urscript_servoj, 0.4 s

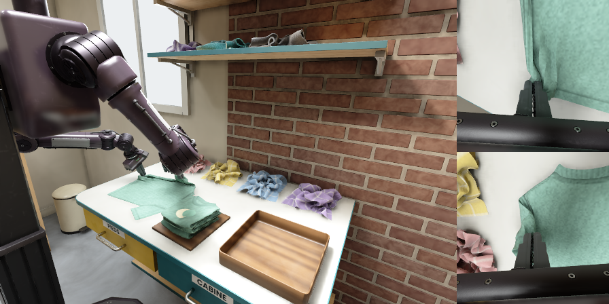R joints 28 22 -55 90 -46 -64 4, 492 -35 67, 39 5 -92, -91 -11 -39, 2. L joints -7 27 -23 102 -16 -65 -36, 452 198 33, 39 5 -92, -91 -11 -39, 2. Torso joints 855. Base. Camera -220 -782 530, 79 53 -32, 56 -83 1
servoj([0.4944, 0.3900, -0.9673, 1.5662, -0.8074, -1.1142, 0.0761]) # right
rq_move(251) # right
servoj([-0.1160, 0.4686, -0.4081, 1.7846, -0.2780, -1.1305, -0.6208]) # left
rq_move(251) # left
set_torso([0.855])
set_base([0.000, 0.000, 0.0000])

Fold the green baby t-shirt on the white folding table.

servoj([0.4907, 0.4234, -1.0104, 1.6100, -0.7509, -1.1176, 0.0736]) # right
rq_move(254) # right
servoj([-0.1213, 0.4969, -0.4413, 1.7991, -0.2331, -1.1173, -0.6174]) # left
rq_move(255) # left
set_base([0.000, 0.000, -0.0001])
